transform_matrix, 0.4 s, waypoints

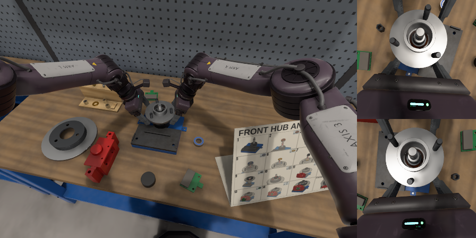R 627 25 91, 0 40 -92, 100 0 0, 86. L 627 137 91, 2 -42 -91, -100 -2 -1, 86. Base. Head 0 50. Camera 137 1 654, 63 0 -77, 0 -100 0
right matrix: 0.005 1.000 -0.002 0.627 0.916 -0.004 0.400 0.025 0.400 -0.003 -0.916 0.091; gripper: 0.086
left matrix: 0.016 -1.000 0.016 0.627 -0.906 -0.021 -0.423 0.137 0.423 -0.008 -0.906 0.091; gripper: 0.086
base: 0.000 0.000 0.000
head: -0.001 0.879

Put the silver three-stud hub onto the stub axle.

right matrix: -0.002 1.000 0.001 0.626 0.905 0.002 0.425 0.037 0.425 0.002 -0.905 0.093; gripper: 0.084
left matrix: -0.008 -1.000 0.003 0.625 -0.895 0.006 -0.447 0.123 0.447 -0.006 -0.895 0.093; gripper: 0.084
